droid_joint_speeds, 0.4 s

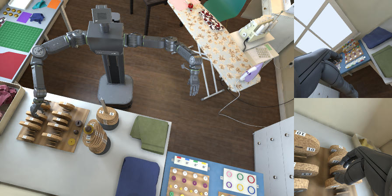R joints 99 59 -122 74 -119 45 -99, 628 -483 166, 14 6 -99, 72 -69 6, 27, tips 12 20 105, 17 59 106, 3 59 105, -11 60 102, -23 61 92. L joints 143 78 -120 59 103 -68 -19, 504 628 450, 21 1 -98, -98 -5 -21, 81, tips 13 10 103, 18 -89 104, 3 -90 105, -11 -90 102, -24 -88 86. Torso joints 763. Base. Camera 1107 235 1569, -42 7 -90, 0 100 8

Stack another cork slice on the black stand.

[-0.08, -0.08, -0.07, -0.35, 0.12, -0.37, -0.86, 0.67, 0.000, 0.000, 0.000, 0.000, 0.000, 0.000, 0.000, 0.000, 0.000, 0.000, 0.000, 0.000, 0.000, 0.000, 0.000, 0.00, 0.00, 0.00, 0.00, 0.00, 0.00, 0.00, 0.00, 0.000, 0.000, 0.000, 0.000, 0.000, 0.000, 0.000, 0.000, 0.000, 0.000, 0.000, 0.000, 0.000, 0.000, 0.000, 0.000, 0.000, 0.000, 0.000]
